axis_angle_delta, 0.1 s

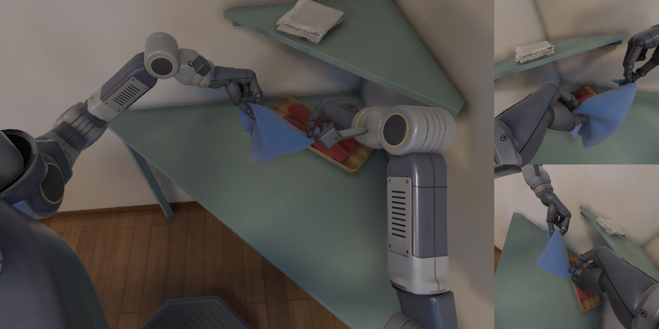R 536 -55 296, -1 27 -96, 56 80 22, 0, tips 15 49 122, 25 62 125, 4 40 121, -10 43 56, -22 42 51. L 532 115 275, 4 -50 -86, -98 16 -14, 0, tips 19 -36 126, 24 -53 126, 8 -48 125, -10 -42 56, -22 -42 51. Base. Camera 144 -233 776, 42 42 -81, 66 -75 -5

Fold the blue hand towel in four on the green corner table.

right position: -0.1 0.5 -0.6; rotation: -0.03 0.26 -0.97 3.1; gripper: 0.1; thumb: 0.2 1.4 -0.7; index: -0.3 -1.1 -0.4; middle: 0.0 -0.2 -0.1; ring: 0.0 0.0 0.0; little: 0.0 0.0 0.0
left position: 0.2 0.7 0.8; rotation: 0.85 -0.15 -0.50 3.0; thumb: -0.2 -2.5 -1.0; index: -0.4 1.3 -0.5; middle: -0.2 0.9 -0.5; ring: 0.0 0.0 0.0; little: 0.1 0.1 0.0
base: 0.0 0.0 0.0
